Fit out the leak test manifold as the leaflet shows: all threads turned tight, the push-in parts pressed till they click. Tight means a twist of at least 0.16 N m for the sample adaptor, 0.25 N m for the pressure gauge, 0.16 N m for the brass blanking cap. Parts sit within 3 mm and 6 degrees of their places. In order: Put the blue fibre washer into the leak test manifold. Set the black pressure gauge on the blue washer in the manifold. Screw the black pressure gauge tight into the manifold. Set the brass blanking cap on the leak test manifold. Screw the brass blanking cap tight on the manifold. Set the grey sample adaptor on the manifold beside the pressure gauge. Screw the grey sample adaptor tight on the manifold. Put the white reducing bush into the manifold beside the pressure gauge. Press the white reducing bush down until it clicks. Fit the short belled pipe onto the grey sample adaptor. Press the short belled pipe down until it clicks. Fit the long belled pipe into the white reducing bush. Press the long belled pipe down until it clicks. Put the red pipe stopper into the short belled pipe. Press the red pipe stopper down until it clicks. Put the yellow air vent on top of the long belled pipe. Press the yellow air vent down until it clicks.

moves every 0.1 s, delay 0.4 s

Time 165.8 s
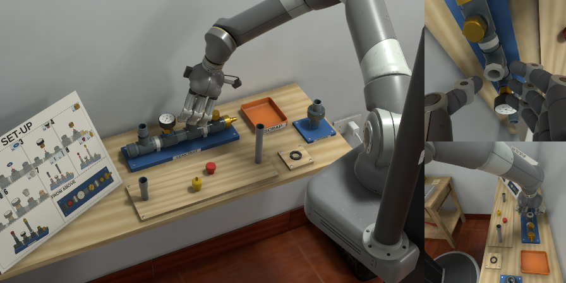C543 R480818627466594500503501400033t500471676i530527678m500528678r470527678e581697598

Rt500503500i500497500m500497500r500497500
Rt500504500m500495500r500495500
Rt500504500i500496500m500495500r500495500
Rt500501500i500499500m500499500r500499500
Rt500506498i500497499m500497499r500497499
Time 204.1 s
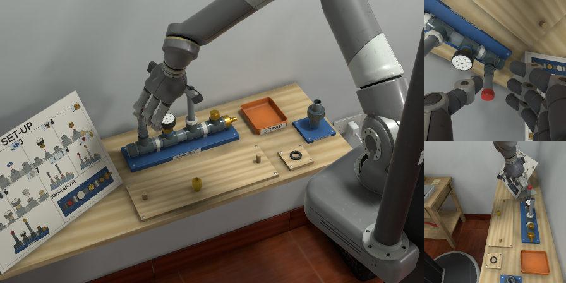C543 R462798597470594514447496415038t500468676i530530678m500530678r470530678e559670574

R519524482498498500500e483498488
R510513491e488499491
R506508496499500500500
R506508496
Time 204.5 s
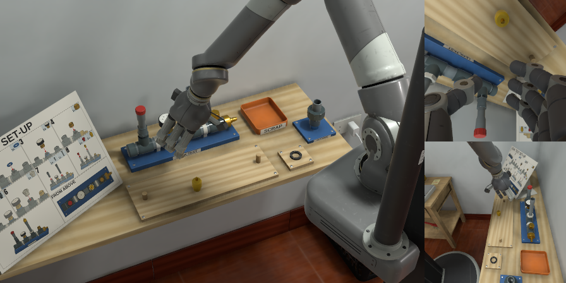C543 R476812584468594511450493414039t500468676i530530678m500530678r470531678e556667569

R504508496e486499489
R504508496500499500500e488501491
R506509495e492502496
R508510494499500499500e503507511
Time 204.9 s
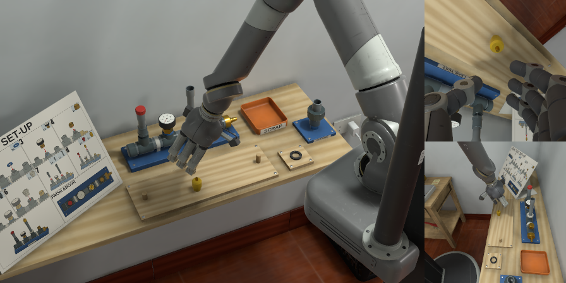C543 R481818580467594508451491413039t500468676i530530678m500530678r470531678e550667565

R507510495499500500500
R505512497
R505517497
R503514496499499501500
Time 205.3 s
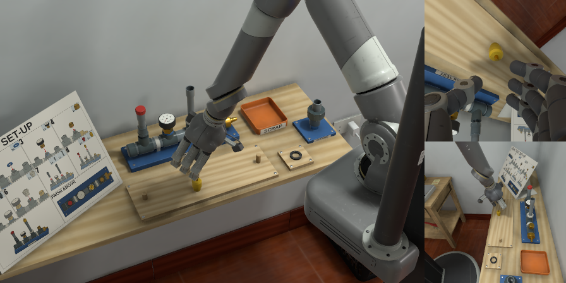C543 R483822578467594508452491413039t500468676i530530678m500530678r470531678e548668565

hold
R501500500500500500500
R500500499
hold
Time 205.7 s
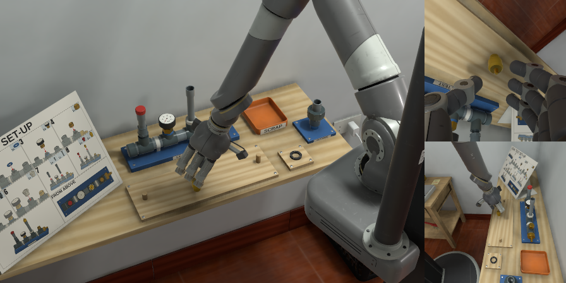C543 R486828576467594507452490413039t500468676i530530678m500531678r470531678e554676577

R500508500
R500518500
R499521500
R499517501
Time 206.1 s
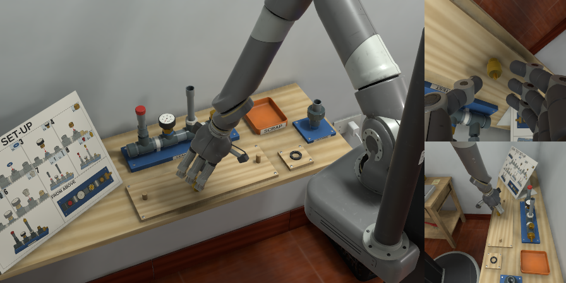C543 R486829576467594506452489413039t500468676i530530678m500531678r470531678e554676577

R500509500
R500503499
hold
hold
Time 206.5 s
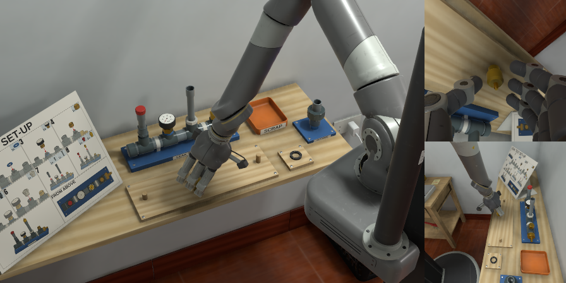C543 R485837576467594506452489413039t500468676i530530678m500531678r470531678e554685584

Rt500501500i500499500m500498500r500498500
Rt500510500i500490500m500490500r500490500
Rt500502500i500499500m500499500r500499500
Rt500501500i500499500m500499500r500499500
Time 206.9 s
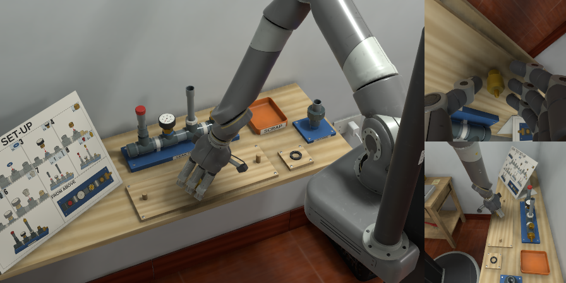C543 R485837576467594506452489413039t500468676i530530678m500530678r470531678e555686585

Rt500505500i500495500m500495500r500495500
Rt500505500i500495500m500495500r500495500
Rt500505500i500495500m500494500r500495500
Rt500501500i500499500m500498500r500499500
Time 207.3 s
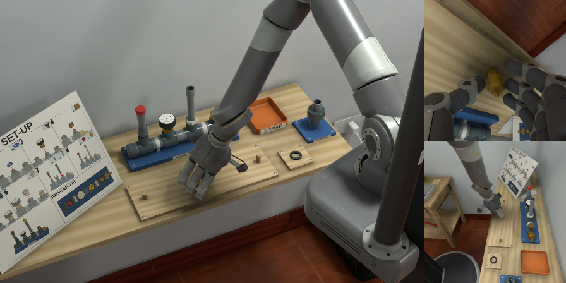C543 R485837576467594506452489413032t500472676i530527678m500527678r470527678e555686585

Rt500505498i500498499m500496498r500498499
Rt500509496i500496498m500494497r500496498
Rt500511496i500496498m500493497r500495498
R501493500i500496499m500491498
R501484500
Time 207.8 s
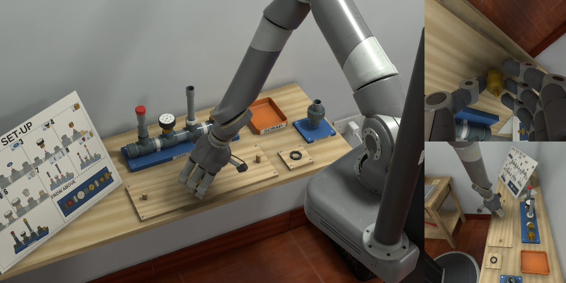C543 R485837576467594506452489413025t500475676i530521678m500523679r470521678e555686585

R500479500m500489497
R499477500t500507498m500488496r500499500
R499483500i500499500
hold
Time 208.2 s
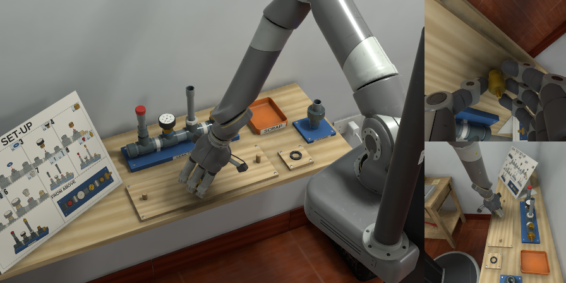C543 R486835576467594507452489413023t500479675i530517676m500525679r470517676e555682582

hold
hold
R501489504500501500500
R501479508500502500500
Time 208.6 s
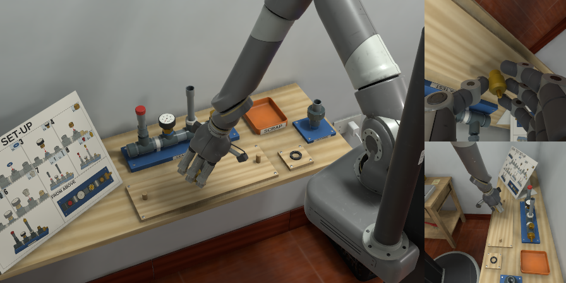C543 R485827576467594507452489413023t500479675i530516676m500525679r470516676e555675576

R501481508499502499500e477472454
R499486508500501500500e469479450
R495485512500502501500e470483451
R497485510e479488461
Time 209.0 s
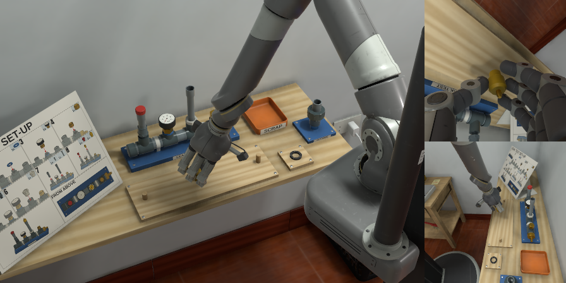C543 R486823578467594507451489413023t500479675i530515676m500525679r470516676e554670571

R501488508500502500500e487492473
R500489509e493494481
R499489509500501499500e496495486
R499485513500502499500e497495486
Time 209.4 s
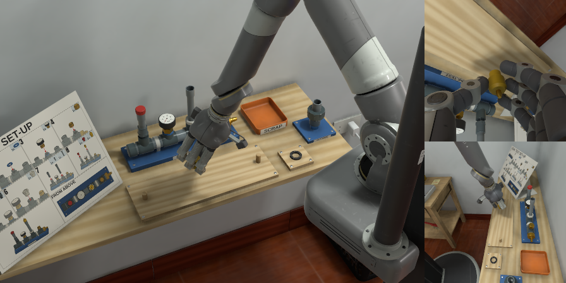C543 R485818581466594507450488414023t500479675i530515676m500525679r470516676e543663553

R499475524500504500500e498493482
R497465535499505501500
R497462541499505500500
R497464543499505500500m500487496r500499500
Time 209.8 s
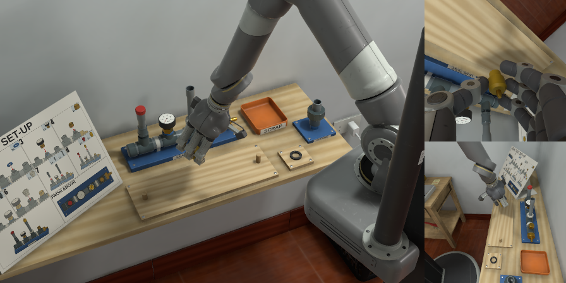C543 R485811586467594508447488416023t500479675i530515676m500525679r470516676e541660545

R496465544499506500500
R496467546499506500500
R496472546499506501500
R497480543499507501500
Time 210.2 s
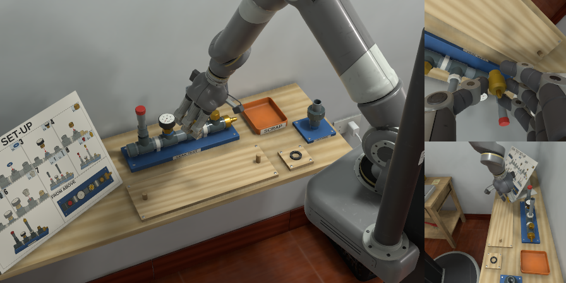C543 R483795603467594509441486420023t500479675i530515676m500525679r470516676e541657540

R498494532500506501500
R498505519500504500500
R499505509
hold
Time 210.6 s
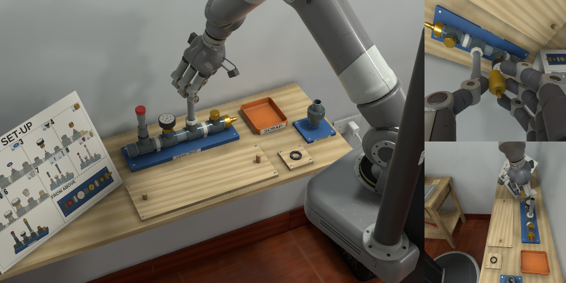C543 R482784620467594510435485426023t500479675i530515676m500525679r470515676e540660544

hold
hold
hold
R499505500500500501500
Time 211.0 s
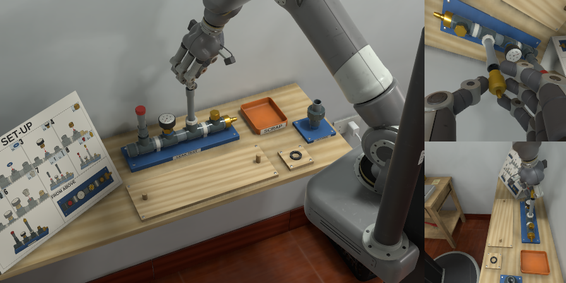C543 R481784628468594511431484429023t500479675i530515676m500525679r470515676e538663547

R500508499
R500508500
R500506500
R500505500
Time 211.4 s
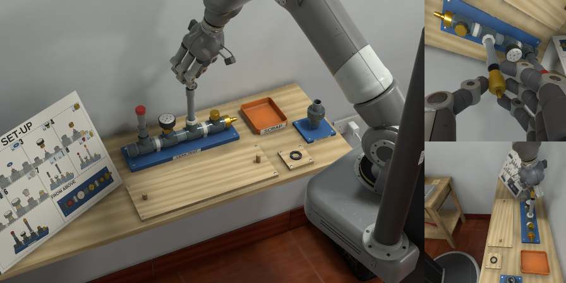C543 R481784628467594511431484429023t500479675i530515676m500525679r470515676e538663547

R500505500
R500505500
R500506500
R500506500
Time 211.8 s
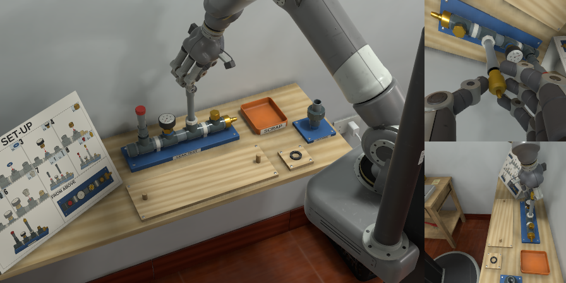C543 R481788628467594511431484429023t500479675i530515676m500525679r470515676e537664548

R500506500
hold
hold
hold
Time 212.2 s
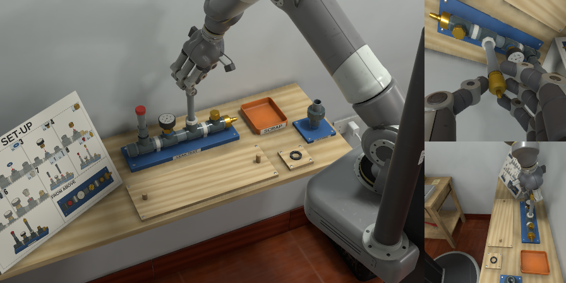C543 R481790628467594511431484429023t500479675i530515676m500525679r470515676e536665549

hold
Rt500505499m500489497
Rt500502500m500496499
Rt500499500i500501500m500501500r500501500
R500499500500501500500t500498499i500502500m500503500r500502500
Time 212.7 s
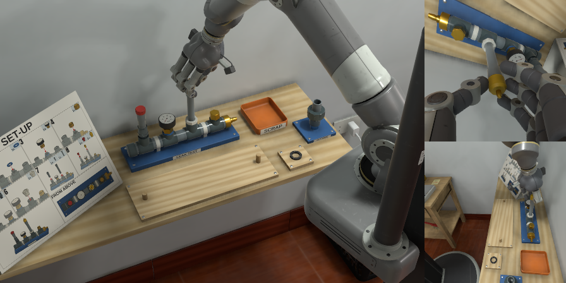C543 R481791628467594511431484429023t500479675i530515676m500525679r470515676e536666549

R498490499501501495500t500497499i500504500m500503500r500504500
R496480498502500490500t500496500i500505500m500504500r500505500
R494475497502500486500t500496501i500508501m500502500r500508501
R494476499502501485500t500496501i500507502m500499500r500508502
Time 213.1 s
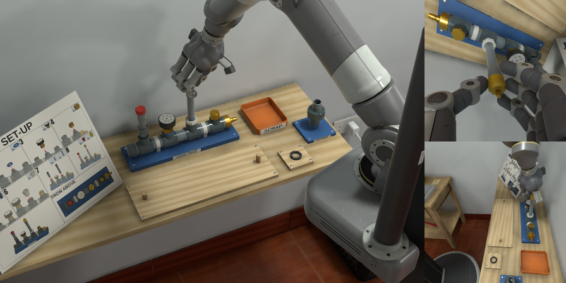C543 R481791628467594511431484429025t500477675i530516676m500526679r470515676e536666549

R496485500502501490500i500506501m500498499
R499495500i500503501
Rr500502500
Ri500501500
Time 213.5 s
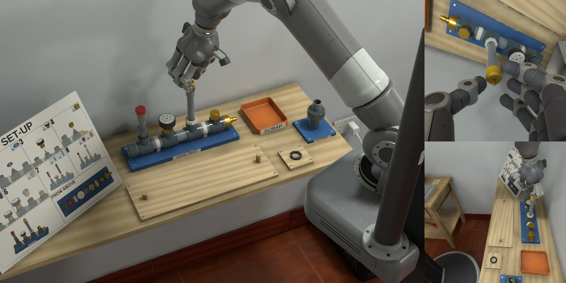C543 R480783627481597513429496429033t500473675i530522677m500529679r470522677e529667540

Rt500504500i500496500m500496500r500496500
Rm500495500
Rt500504500i500496500
Rt500504500i500496500m500495500r500495500
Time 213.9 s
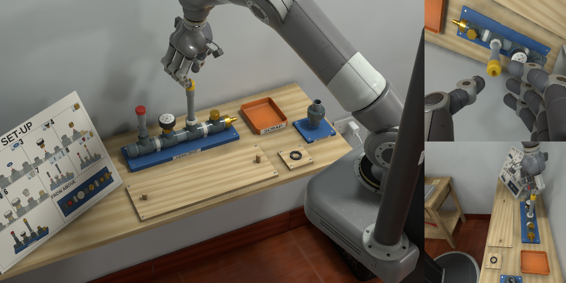C543 R479780627487598515429501430032t500471676i530527678m500527678r470527678e528667539

Rt500504500i500496500m500495500r500495500
Rt500504500i500496500m500495500r500495500
Rt500504500i500496500m500495500r500495500
Rt500504500i500496500m500495500r500495500
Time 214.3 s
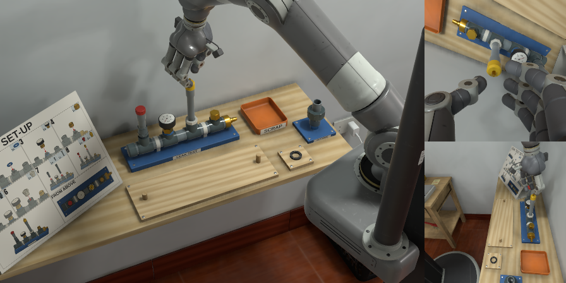C543 R479781627487598515429501430024t500475676i530523678m500523678r470523678e528667539

Rt500504500i500496500m500495500r500495500
Rt500504500i500496500
Rt500499500i500501500m500499500r500499500
Rt500503499i500499499m500498499r500498499
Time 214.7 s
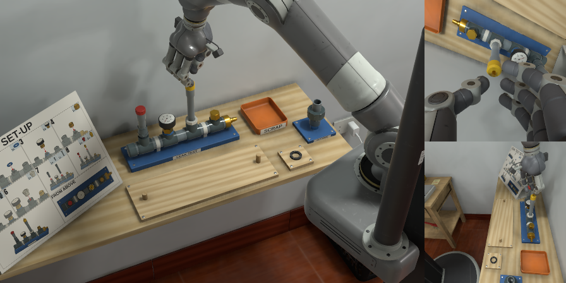C543 R479781627487598515429501430013t500480676i530518678m500517678r470516678e528667539

Rt500503500i500498500m500499500r500499500
Rt500503499i500498500m500499500r500499500
Rt500506498i500497499m500497499r500497499
Rt500501500i500499500m500500501r500501500
R500501500t500501500m500499500r500499500
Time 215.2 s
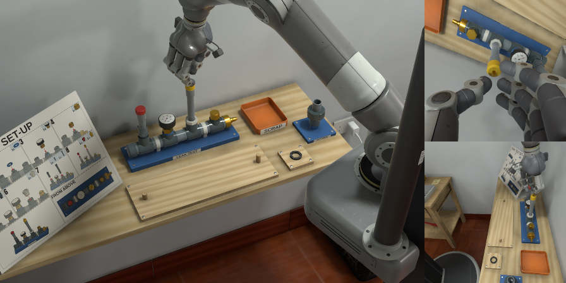C543 R479781627487598515429501430005t500484675i530514677m500512678r470512678e528667539

R500505500t500505498i500497499m500497499r500497499
R500509500t500497501i500501500m500501500r500501500
R500510500t500498502i500500501r500502501
R500509500t500497502i500501501
R501508500
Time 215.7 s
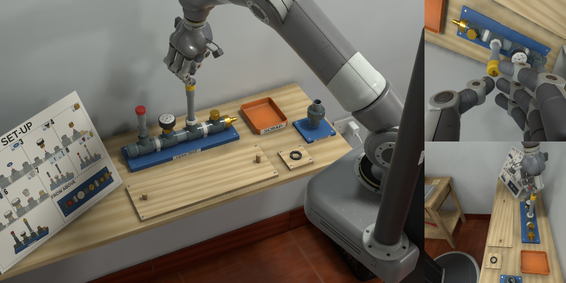C543 R479781627487598515429501430001t500487675i530512677m500511678r470511678e528668539

R501509500e500502504
R501512500e499503504
R501515501e497505503
R500518500m500502502e495507503
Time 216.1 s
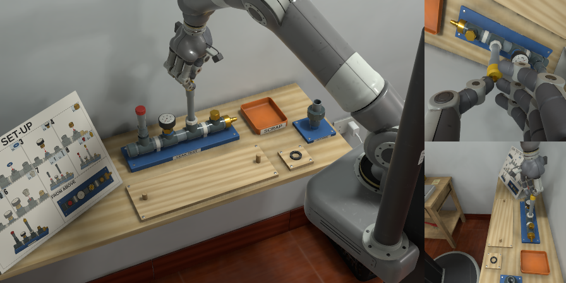C543 R479785627487598515429501430002t500485676i530512678m500511677r470512678e527669540

R501521499m500503503e494508503
R501521500t500501500e494508503
Rt500504498i500499499m500505503r500498499e495508503
Rt500508497i500497499m500503503r500496499
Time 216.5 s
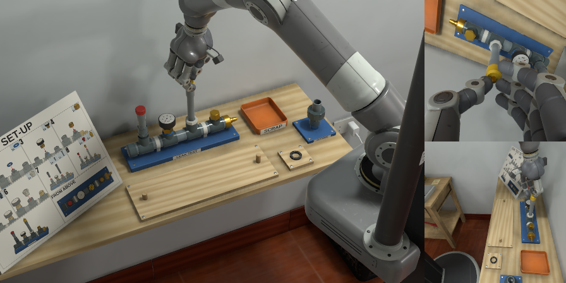C543 R479785627486598515429501430003t500484676i530512678m500511675r470512678e527669541

R502520500t500512495i500495498m500501502r500494498
R502517500t500512496
R501507499t500501498i500506500m500507504r500507500
R502494497t500481501i500524502m500521505r500523502
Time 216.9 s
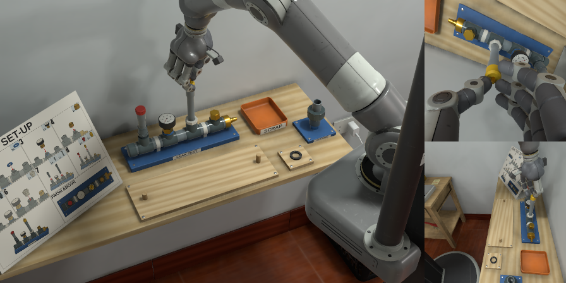C543 R479786627486598515429501430004t500483676i530512677m500511674r470511678e527670541

R510479488501500500500t500473501i500535502m500530504r500529502
R519466478503500502500t500470501i500528501m500527502r500530501
R530469469503500503500i500517500
R535482465503500503500
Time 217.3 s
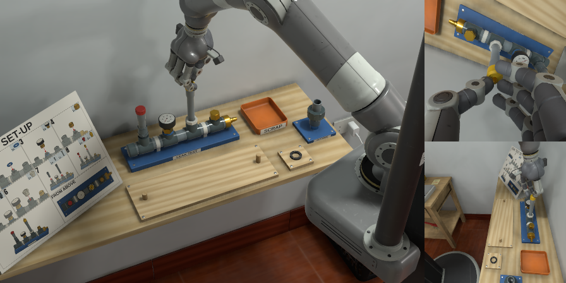C543 R480785627487598514429501430013t500482675i530517677m500519676r470516677e528669540

R536490463503500504500e543466473
R536492462503500504500i500501500e547470477
R531494468503500503500e541478481
R523496476e531486487
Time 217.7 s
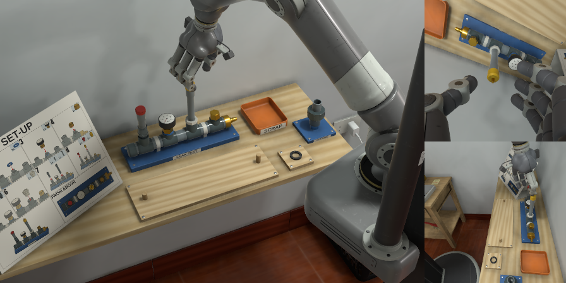C543 R489774617483597518429501430066t500455676i530544678m500544678r470543678e541654527

R511499488500500500500
R503500497
hold
hold
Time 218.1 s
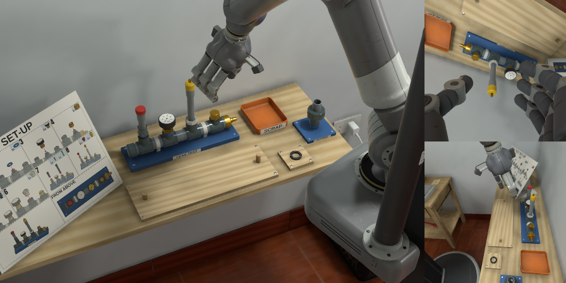C543 R504771602477595523429500430069t500452676i530545678m500545678r470545678e560643519

hold
hold
hold
hold
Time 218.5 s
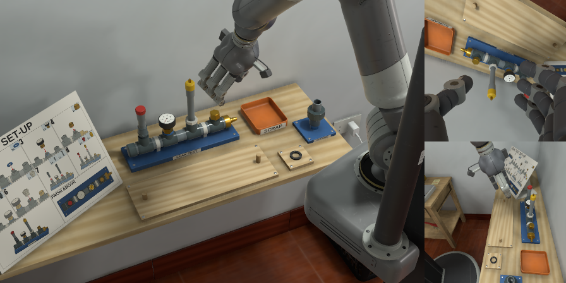C543 R505770600477595523429500430069t500452676i530545678m500545678r470545678e561643519

hold
hold
hold
hold
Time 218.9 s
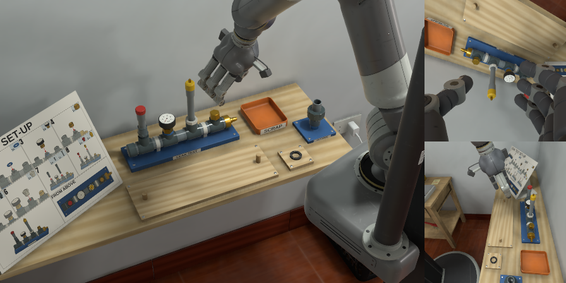C543 R505770600478595523429500430069t500452676i530545678m500545678r470545678e561643519

hold
hold
hold
hold
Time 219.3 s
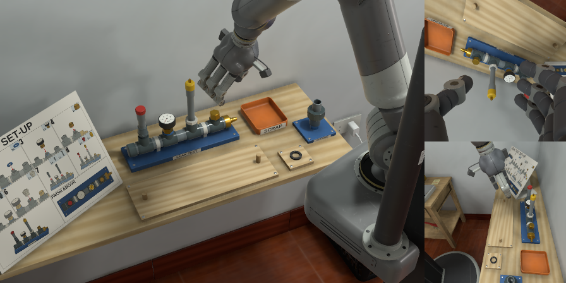C543 R505770600478595523429500430069t500452676i530545678m500545678r470545678e561643519

done
